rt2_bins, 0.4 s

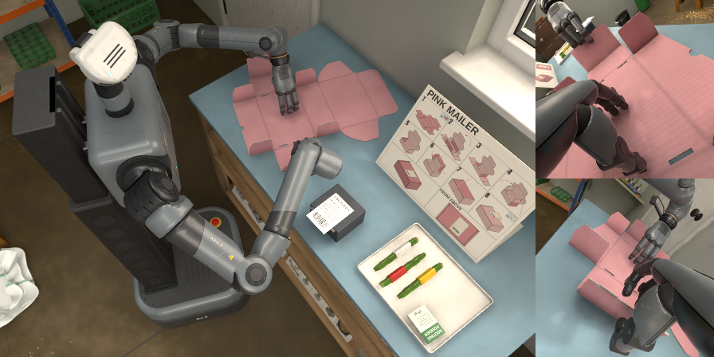R 496 -31 58, 0 15 -99, -4 99 15, 19, tips 18 21 107, 26 70 109, 6 44 75, -13 40 67. L 493 257 21, 0 3 -100, -4 100 3, 76, tips 17 -2 124, 28 -94 125, 6 -96 125, -17 -95 121. Base. Camera 279 -788 1288, 6 51 -86, 97 -24 -7

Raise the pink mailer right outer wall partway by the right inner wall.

0 128 128 128 128 128 128 223 128 131 128 128 123 128 128 128 128 128 128 128 128 128 119 128 128 128 44 128 128 128 128 128 128 128 128 128 128 128 128 128 128 128
